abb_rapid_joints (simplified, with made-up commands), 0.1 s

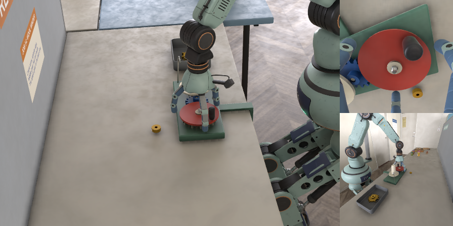R joints -25 21 110 -8 38 -9, 395 191 48, 1 0 -100, 78 63 1, 132, tips 0 -76 147, 63 36 147, -64 36 147. Torso joints 163. Base. Camera 505 1533 1004, -2 -82 -58, -100 5 -5
MoveAbsJ [-24.8,21.3,110.4,-7.8,37.8,-8.6], v10, fine, tool0;
g_MoveTo 131.8;
Set_thumb [0.0,-76.0,146.7];
Set_index [63.1,36.1,146.9];
Set_middle [-63.6,35.6,146.7];
Set_torso [163.1];
Set_base [0.0,0.0,0.0];

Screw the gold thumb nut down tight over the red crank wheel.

g_MoveTo 135.0;
Set_thumb [0.0,-76.0,146.9];
Set_index [64.5,37.2,146.5];
Set_middle [-65.5,37.7,146.2];
Set_base [-0.1,0.0,0.0];
